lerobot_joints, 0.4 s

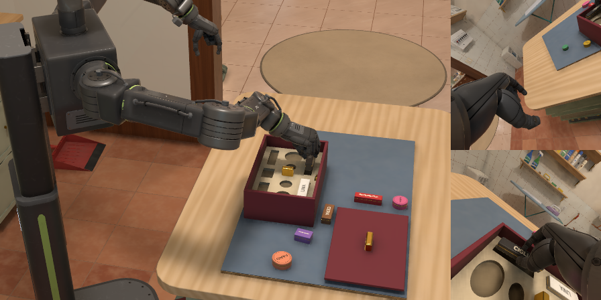R joints 92 52 -113 108 29 -71 111, 588 -263 95, 27 -2 -96, 82 -51 24, 6, tips 13 27 104, 14 53 105, 6 38 52, -9 35 47, -18 35 43. L joints 98 67 -92 131 66 -70 56, 464 198 212, 0 0 -100, -98 22 0, 32, tips 13 -8 104, 12 -70 106, 5 -37 62, -9 -34 55, -18 -33 50. Torso joints 744. Base. Camera -162 -1744 1180, 28 79 -54, 94 -34 -2
{"right_j1.pos": 91.7, "right_j2.pos": 51.5, "right_j3.pos": -113.2, "right_j4.pos": 108.3, "right_j5.pos": 28.7, "right_j6.pos": -71.1, "right_j7.pos": 111.5, "right_grip.pos": 8, "right_thumb_x.pos": 12.9, "right_thumb_y.pos": 26.7, "right_thumb_z.pos": 104.2, "right_index_x.pos": 13.7, "right_index_y.pos": 52.5, "right_index_z.pos": 105.1, "right_middle_x.pos": 5.8, "right_middle_y.pos": 38.2, "right_middle_z.pos": 52.5, "right_ring_x.pos": -8.7, "right_ring_y.pos": 35.2, "right_ring_z.pos": 47.2, "right_little_x.pos": -18.4, "right_little_y.pos": 35.1, "right_little_z.pos": 42.6, "left_j1.pos": 98.3, "left_j2.pos": 66.9, "left_j3.pos": -91.8, "left_j4.pos": 131.0, "left_j5.pos": 66.0, "left_j6.pos": -69.9, "left_j7.pos": 56.4, "left_grip.pos": 40, "left_thumb_x.pos": 12.7, "left_thumb_y.pos": -8.5, "left_thumb_z.pos": 104.5, "left_index_x.pos": 12.1, "left_index_y.pos": -70.2, "left_index_z.pos": 105.8, "left_middle_x.pos": 5.3, "left_middle_y.pos": -36.7, "left_middle_z.pos": 62.0, "left_ring_x.pos": -8.7, "left_ring_y.pos": -34.2, "left_ring_z.pos": 55.4, "left_little_x.pos": -17.6, "left_little_y.pos": -33.2, "left_little_z.pos": 49.7, "t1.pos": 743.9, "forward.pos": 0.0, "left.pos": 0.0, "turn_left.pos": 0.0}

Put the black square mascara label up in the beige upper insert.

{"right_j1.pos": 90.1, "right_j2.pos": 50.3, "right_j3.pos": -113.0, "right_j4.pos": 107.8, "right_j5.pos": 27.6, "right_j6.pos": -73.2, "right_j7.pos": 114.1, "right_grip.pos": 0, "right_thumb_x.pos": 13.9, "right_thumb_y.pos": 37.5, "right_thumb_z.pos": 101.1, "right_index_x.pos": 14.7, "right_index_y.pos": 42.7, "right_index_z.pos": 101.4, "right_middle_x.pos": 5.8, "right_middle_y.pos": 38.2, "right_middle_z.pos": 52.4, "right_ring_x.pos": -8.9, "right_ring_y.pos": 35.3, "right_ring_z.pos": 47.2, "right_little_x.pos": -18.0, "right_little_y.pos": 35.1, "right_little_z.pos": 42.4, "left_j1.pos": 98.3, "left_j2.pos": 66.9, "left_j3.pos": -91.8, "left_j4.pos": 131.1, "left_j5.pos": 66.0, "left_j6.pos": -69.9, "left_j7.pos": 56.5, "left_grip.pos": 40, "left_thumb_x.pos": 12.5, "left_thumb_y.pos": -7.9, "left_thumb_z.pos": 104.5, "left_index_x.pos": 12.0, "left_index_y.pos": -70.1, "left_index_z.pos": 105.8, "left_middle_x.pos": 5.3, "left_middle_y.pos": -36.8, "left_middle_z.pos": 61.8, "left_ring_x.pos": -8.8, "left_ring_y.pos": -34.0, "left_ring_z.pos": 54.5, "left_little_x.pos": -17.3, "left_little_y.pos": -33.2, "left_little_z.pos": 49.9, "t1.pos": 743.9, "forward.pos": -0.1, "left.pos": -0.1, "turn_left.pos": 0.0}
